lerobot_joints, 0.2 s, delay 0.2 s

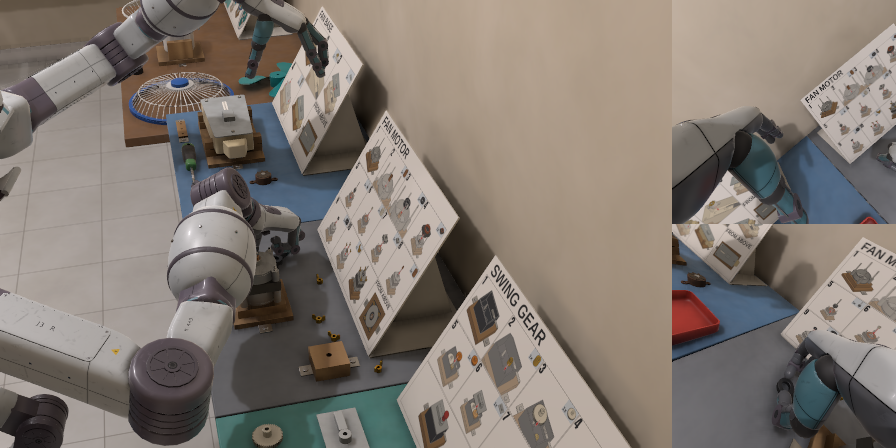R joints 110 24 -80 114 47 -74 61, 673 162 5, -1 8 -100, 86 51 4, 11, tips 24 35 133, 26 79 135, 9 54 81. L joints 119 66 -47 108 75 -97 34, 709 397 321, 0 0 -100, -100 0 0, 119, tips 22 14 152, 30 -130 154, 6 -130 154. Torso joints 290. Camera 737 -1275 1004, 3 84 -54, 100 -5 -2
{"right_j1.pos": 110.4, "right_j2.pos": 23.5, "right_j3.pos": -80.5, "right_j4.pos": 113.5, "right_j5.pos": 47.2, "right_j6.pos": -74.2, "right_j7.pos": 60.7, "right_grip.pos": 9, "right_thumb_x.pos": 24.1, "right_thumb_y.pos": 35.1, "right_thumb_z.pos": 132.8, "right_index_x.pos": 26.0, "right_index_y.pos": 79.4, "right_index_z.pos": 135.1, "right_middle_x.pos": 8.7, "right_middle_y.pos": 54.2, "right_middle_z.pos": 81.3, "left_j1.pos": 119.2, "left_j2.pos": 66.1, "left_j3.pos": -46.7, "left_j4.pos": 107.9, "left_j5.pos": 75.3, "left_j6.pos": -97.1, "left_j7.pos": 34.5, "left_grip.pos": 100, "left_thumb_x.pos": 21.5, "left_thumb_y.pos": 13.7, "left_thumb_z.pos": 151.9, "left_index_x.pos": 29.9, "left_index_y.pos": -129.6, "left_index_z.pos": 153.6, "left_middle_x.pos": 5.8, "left_middle_y.pos": -130.1, "left_middle_z.pos": 154.5, "t1.pos": 289.9}

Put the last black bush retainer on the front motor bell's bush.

{"right_j1.pos": 113.8, "right_j2.pos": 23.1, "right_j3.pos": -77.6, "right_j4.pos": 113.9, "right_j5.pos": 51.9, "right_j6.pos": -77.2, "right_j7.pos": 60.0, "right_grip.pos": 7, "right_thumb_x.pos": 23.9, "right_thumb_y.pos": 36.7, "right_thumb_z.pos": 131.7, "right_index_x.pos": 26.4, "right_index_y.pos": 75.6, "right_index_z.pos": 133.7, "right_middle_x.pos": 8.7, "right_middle_y.pos": 55.0, "right_middle_z.pos": 80.7, "left_j1.pos": 119.2, "left_j2.pos": 66.1, "left_j3.pos": -46.7, "left_j4.pos": 107.9, "left_j5.pos": 75.3, "left_j6.pos": -97.1, "left_j7.pos": 34.5, "left_grip.pos": 100, "left_thumb_x.pos": 21.5, "left_thumb_y.pos": 13.7, "left_thumb_z.pos": 151.9, "left_index_x.pos": 29.9, "left_index_y.pos": -129.6, "left_index_z.pos": 153.6, "left_middle_x.pos": 5.8, "left_middle_y.pos": -130.1, "left_middle_z.pos": 154.5, "t1.pos": 290.5}
